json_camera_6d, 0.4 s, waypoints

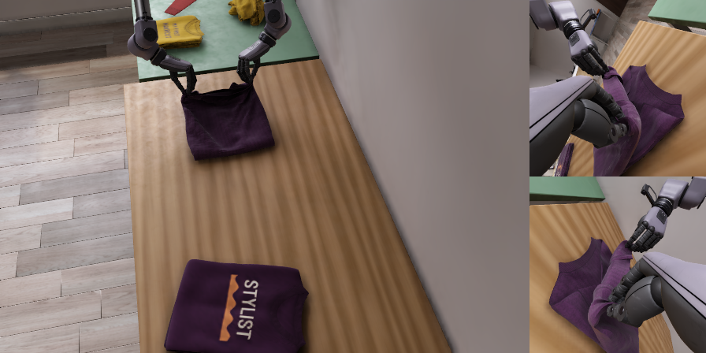R -271 -305 1960, 23 88 42, 95 -29 9, 2, tips 15 34 125, 21 51 126, 5 51 125, -11 47 122, -28 49 110. L -55 -350 2000, -1 91 41, 96 -10 24, 2, tips 16 -42 123, 21 -58 126, 5 -58 126, -11 -52 121, -29 -53 109. Base. Camera 1370, 0 -66 -75
{"right": {"position": [-0.271, -0.305, 1.960], "rotation": [-0.197, -0.380, 0.904, 0.954, -0.286, 0.087], "gripper": 0.002, "thumb": [0.015, 0.034, 0.125], "index": [0.021, 0.051, 0.126], "middle": [0.005, 0.051, 0.125], "ring": [-0.011, 0.047, 0.122], "little": [-0.028, 0.049, 0.110]}, "left": {"position": [-0.055, -0.350, 2.000], "rotation": [-0.266, -0.399, 0.878, 0.964, -0.105, 0.245], "gripper": 0.002, "thumb": [0.016, -0.042, 0.123], "index": [0.021, -0.058, 0.126], "middle": [0.005, -0.058, 0.126], "ring": [-0.011, -0.052, 0.121], "little": [-0.029, -0.053, 0.109]}, "base": [0.000, 0.000, 0.000]}

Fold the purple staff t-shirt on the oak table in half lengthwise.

{"right": {"position": [-0.278, -0.303, 2.000], "rotation": [-0.195, -0.360, 0.913, 0.957, -0.275, 0.096], "gripper": 0.000, "thumb": [0.017, 0.059, 0.115], "index": [0.020, 0.037, 0.120], "middle": [0.005, 0.044, 0.122], "ring": [-0.011, 0.047, 0.122], "little": [-0.028, 0.049, 0.110]}, "left": {"position": [-0.060, -0.347, 2.039], "rotation": [-0.259, -0.372, 0.891, 0.966, -0.124, 0.228], "gripper": 0.000, "thumb": [0.018, -0.058, 0.116], "index": [0.020, -0.046, 0.121], "middle": [0.005, -0.051, 0.123], "ring": [-0.011, -0.051, 0.121], "little": [-0.029, -0.053, 0.109]}, "base": [0.000, 0.000, 0.000]}
